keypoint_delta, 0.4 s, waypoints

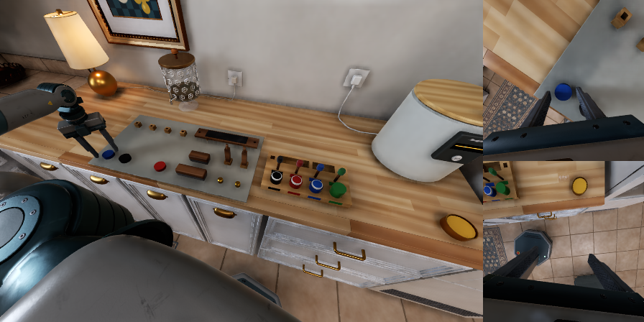R 527 277 -14, 0 100 0, 87 0 -50, 128. L -584 552 520, 0 100 0, 87 0 50, 64. Base. Head 30 50. Camera 1504, 0 77 64, 100 0 0

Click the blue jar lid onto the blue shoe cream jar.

R500500500500500500500500500 L500515500 B500500500
